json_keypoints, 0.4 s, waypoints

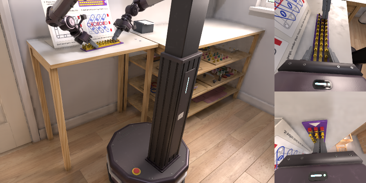R 423 -67 838, 0 67 -74, -100 0 0, 1. L 434 86 820, 0 -74 -68, -100 0 0, 50. Base. Camera -565 760 1216, 58 -63 -51, -71 -70 7
{"right": {"points": [422.6, -147.2, 927.0, 433.3, -66.7, 838.0, 412.1, -66.7, 837.9]}, "left": {"points": [433.7, 174.5, 901.3, 399.0, 86.2, 819.8, 468.9, 86.1, 820.2]}, "base": [0.0, 0.0, 0.000]}

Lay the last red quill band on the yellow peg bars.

{"right": {"points": [436.2, -147.8, 926.4, 448.5, -67.8, 837.0, 424.0, -67.8, 836.9]}, "left": {"points": [429.7, 174.0, 891.2, 394.8, 88.0, 807.5, 464.8, 87.9, 807.6]}}
